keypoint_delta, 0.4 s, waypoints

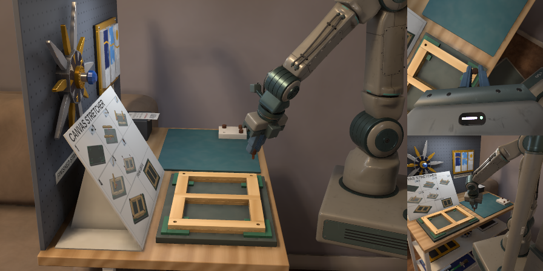R 148 474 1246, -24 90 36, 83 0 55, 14. Camera 1386, 1 33 94, 100 -2 0

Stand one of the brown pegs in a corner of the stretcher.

R505534471511500507487500492
